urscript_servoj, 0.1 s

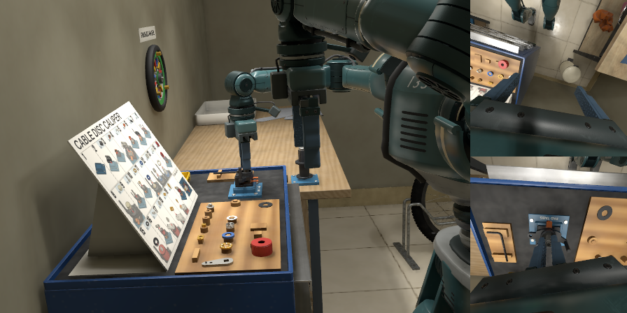R joints 83 78 -81 105 89 -92 15, 412 -410 78, 0 0 -100, -20 98 0, 12. L joints 132 51 -98 120 -55 98 -110, 326 183 263, 0 0 -100, 0 100 0, 110. Torso joints 464. Base. Camera 419 953 466, 1 -97 -26, -100 1 -8
servoj([1.4573, 1.3567, -1.4188, 1.8301, 1.5533, -1.6143, 0.2677]) # right
rq_move(228) # right
servoj([2.2968, 0.8826, -1.7061, 2.0969, -0.9597, 1.7117, -1.9146]) # left
rq_move(0) # left
set_torso([0.464])
set_base([0.000, 0.000, 0.0000])

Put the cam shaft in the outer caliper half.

rq_move(193) # right
